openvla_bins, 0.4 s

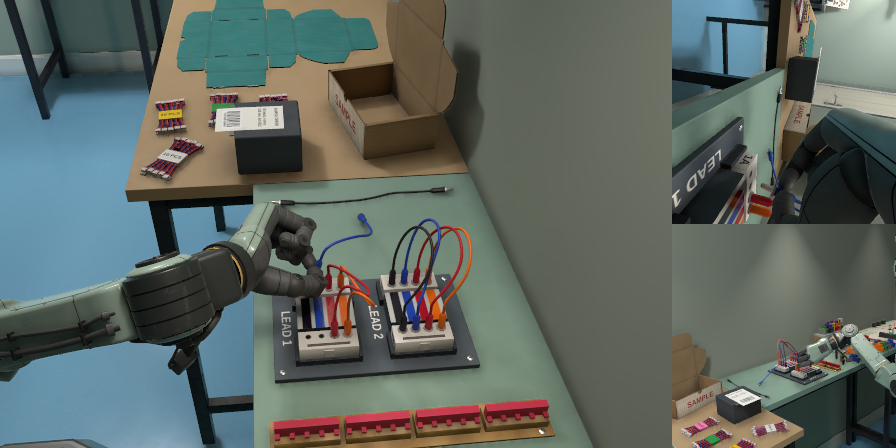R -19 55 820, 80 23 56, -30 -65 70, 0, tips 23 44 129, 25 65 131, 8 54 76, -13 51 68. Base. Camera 633, 1 -77 -64

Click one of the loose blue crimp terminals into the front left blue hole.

129 132 130 135 152 101 1 128 128 128 128 128 128 128 128 128 128 128 128 128 128 128
